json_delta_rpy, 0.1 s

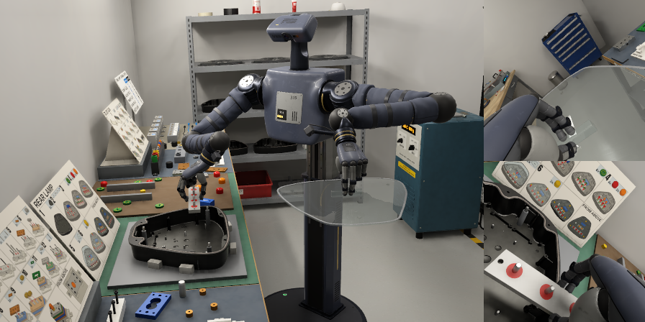R 510 -130 116, 0 -1 -100, 75 -66 1, 35, tips 15 21 124, 24 71 125, 7 71 125, -10 43 56, -22 42 51. L 430 446 247, 13 14 -98, -68 -71 -19, 7, tips 16 -35 124, 24 -58 125, 7 -57 126, -10 -43 56, -22 -42 51. Base. Camera 1560 1123 734, -69 -66 -29, -68 73 -4

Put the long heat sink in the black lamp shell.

{"right": {"position": {"x": 12.0, "y": 20.6, "z": -0.2}, "rotation": {"roll": 0.1, "pitch": 0.1, "yaw": -0.2}, "grip": 0.21}, "left": {"grip": 0.00}}
